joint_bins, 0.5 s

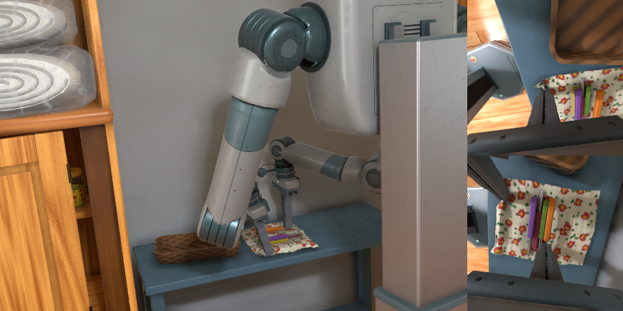R joints 21 -2 -23 83 6 -103 125, 564 -78 41, 0 0 -100, 98 -20 0, 2. L joints 16 13 -38 94 34 -92 117, 473 55 16, -6 -25 -97, 98 -21 0, 2. Torso joints 929. Base. Camera -785 769 650, 87 -43 -22, -46 -89 -8

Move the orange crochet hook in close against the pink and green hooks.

123 128 127 136 126 124 130 0 128 128 128 128 128 128 128 8 128 128 128 128
